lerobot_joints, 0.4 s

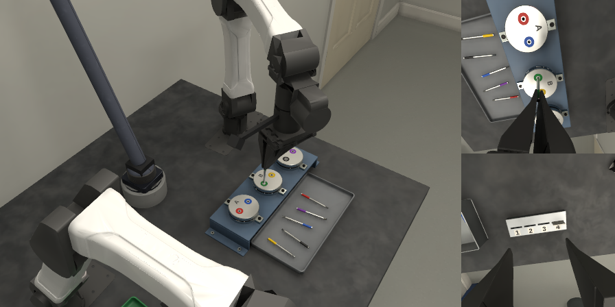R joints 0 28 71 84 89 0, 399 -294 118, -4 2 -100, 0 100 2, 75. L joints 34 -6 111 75 90 96, 243 124 117, 0 -1 -100, -88 47 0, 4. Camera 529 -473 780, -38 61 -69, 85 53 0
{"right_j1.pos": 0.3, "right_j2.pos": 27.6, "right_j3.pos": 71.4, "right_j4.pos": 83.5, "right_j5.pos": 88.6, "right_j6.pos": 0.4, "right_grip.pos": 100, "left_j1.pos": 33.6, "left_j2.pos": -6.0, "left_j3.pos": 111.2, "left_j4.pos": 74.6, "left_j5.pos": 89.6, "left_j6.pos": 95.6, "left_grip.pos": 6}

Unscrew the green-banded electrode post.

{"right_j1.pos": 0.3, "right_j2.pos": 27.6, "right_j3.pos": 71.4, "right_j4.pos": 83.5, "right_j5.pos": 88.6, "right_j6.pos": 0.4, "right_grip.pos": 100, "left_j1.pos": 33.6, "left_j2.pos": -6.4, "left_j3.pos": 112.2, "left_j4.pos": 74.7, "left_j5.pos": 89.4, "left_j6.pos": 97.5, "left_grip.pos": 35}
